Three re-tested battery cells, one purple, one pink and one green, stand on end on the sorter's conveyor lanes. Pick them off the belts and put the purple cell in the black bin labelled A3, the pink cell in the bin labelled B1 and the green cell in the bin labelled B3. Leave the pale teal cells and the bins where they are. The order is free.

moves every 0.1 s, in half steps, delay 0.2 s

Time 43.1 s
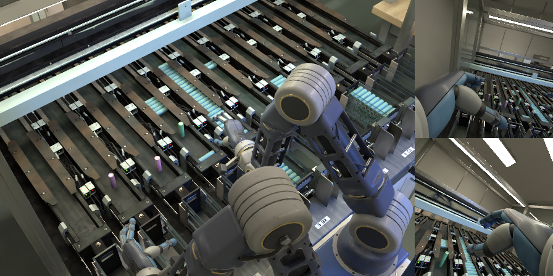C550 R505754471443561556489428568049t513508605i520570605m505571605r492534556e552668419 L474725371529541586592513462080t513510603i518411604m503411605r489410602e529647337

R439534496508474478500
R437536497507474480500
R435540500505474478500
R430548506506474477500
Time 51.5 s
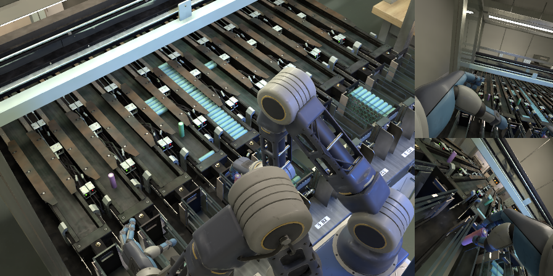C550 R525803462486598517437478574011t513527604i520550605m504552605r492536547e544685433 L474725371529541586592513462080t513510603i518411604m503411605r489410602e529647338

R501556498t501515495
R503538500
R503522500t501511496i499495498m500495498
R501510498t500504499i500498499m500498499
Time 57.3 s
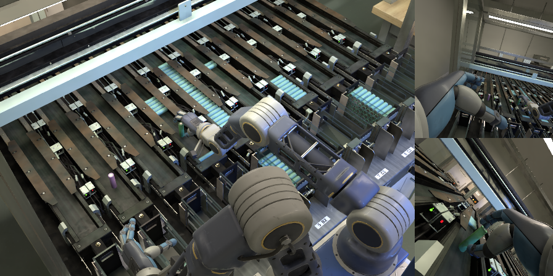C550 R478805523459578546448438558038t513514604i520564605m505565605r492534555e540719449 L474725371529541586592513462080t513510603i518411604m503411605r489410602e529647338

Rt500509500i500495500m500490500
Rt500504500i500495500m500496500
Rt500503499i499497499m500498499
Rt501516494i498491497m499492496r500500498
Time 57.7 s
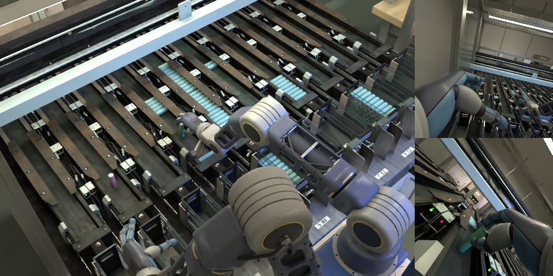C550 R478805523459578546448438558019t513523605i520555605m505554606r492534555e540719449 L474725371529541586592513462080t513510603i518411604m503411605r489410602e529647337

Rt503529487i497485494m499486493
Rt504530485i498485494m499486493r500500497
Rt503529486i498484494m500485493
Rr500500498
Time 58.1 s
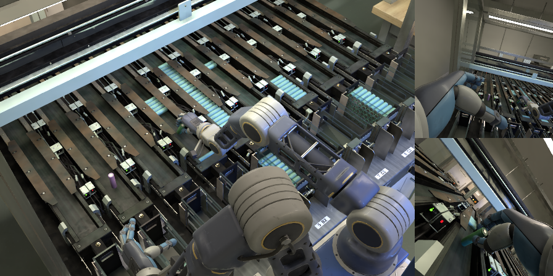C550 R478805523459578546447438558011t513528603i519551604m504552604r492534554e540719449 L474725371529541586592513462080t513510603i518411604m503411605r489410602e529647338

Rr500500498
Rt503528486r500500498
Rt502525488i498488495m498487494r500500498
R503494500t502522491i498490497m498489496r500500498
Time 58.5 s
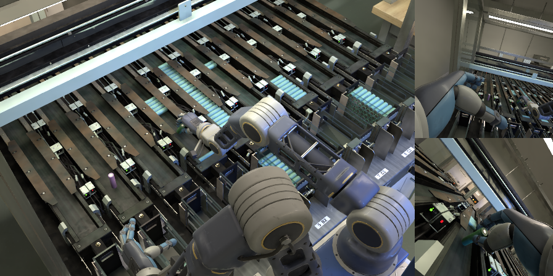C550 R478805523459578546448438558010t513528603i520550604m506552604r492534551e540719449 L474725371529541586592513462080t513510603i518411604m503411605r489410602e529647338

R506482499t501520492i498491497m499490496r500501498
R508466499t501518493m500491496
R518438497t501516494i498492497m500492496r500501499
R529418496t501515495i499493497m500492497r500501499
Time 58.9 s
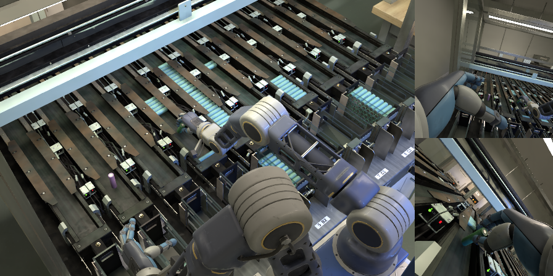C550 R478803523459578546447438558010t513528603i520550605m505552604r492535548e541716449 L474725371529541586592513462080t513510603i518411604m503411605r489410602e529647338

R551420495497500497500m500493497
R572434492494500495500t501516494
R587454489491500492500t501519493i498491497m500490496
R594472490489502491500t501520492i498490497m500489496
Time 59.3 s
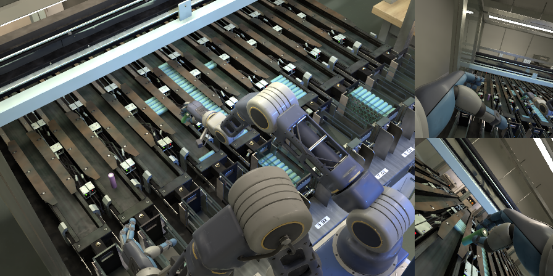C550 R487787523460580545447439559011t513527604i520550604m505551604r492536547e548698447 L474725371529541586592513462080t513510603i518411604m503411605r489410602e529647337

R598484488489502491500t501522491i498489496
R601488488489500491500i498489496m500489495
R600490489489500491500t501520492i498490496
R600490489489500491500t501519493i498492497m500490496
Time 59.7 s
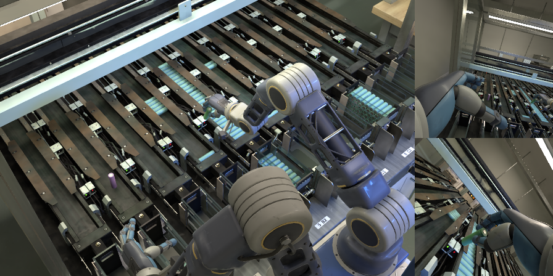C550 R508782520466585539444448564010t513527603i520549605m505551605r492536547e559686448 L474725371529541586592513462080t513510603i518411604m503411605r489410602e529647338

R600490489489502491500t501517494m500491496
R600490489489502491500t501516495i498493498m500492497
R601490488489500491500t501515495i499494498e550470500
R601490488489500491500t501514496m499493497
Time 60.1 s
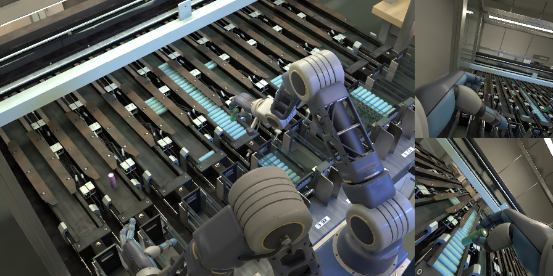C550 R530780518472590533441457568011t512527604i520549605m505551605r492536547e571678449 L474725371529541586592513462080t513510603i518411604m503411605r489410602e529647338

R600490489489502491500t501513496i499495498
R600490489489502491500t501512497m500494498
R600490489489500491500t501511497i499496499
R600490489489500491500t501512497
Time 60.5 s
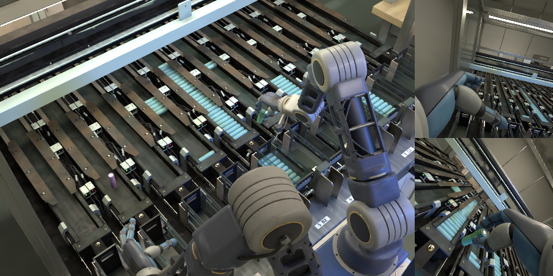C550 R552779515479594525439467572011t512526604i520549605m505551605r492536547e583672448 L474725371529541586592513462080t513510603i518411604m503411605r489410602e529647337

R600492489489502491500
R596496488491502492500t501510497
R580506491492500494500t501508498i499497499m499495498
R559518492494500495500t501507498m499496498
